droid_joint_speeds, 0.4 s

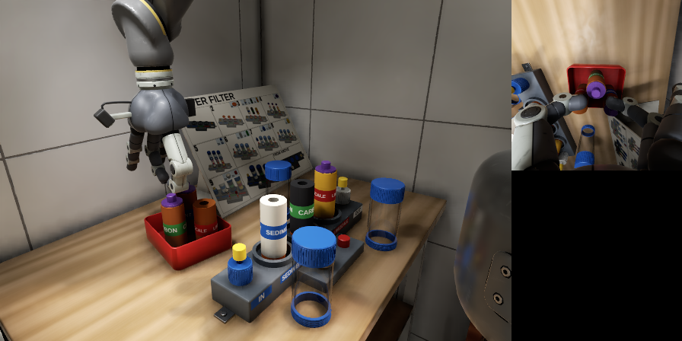R joints -13 51 23 84 -39 59 9, 619 298 857, 0 0 -100, 95 31 0, 29, tips 0 -27 158, 30 125 157, 0 25 160, -30 125 157. Torso joints 752. Camera 41 310 1081, 90 -28 -34, -31 -95 -3

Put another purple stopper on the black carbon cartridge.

[-0.02, 0.09, -0.03, 0.00, 0.00, -0.10, 0.05, 0.81, 0.000, 0.000, 0.000, 0.000, 0.000, 0.000, 0.000, 0.000, 0.000, 0.000, 0.000, 0.000, 0.000]
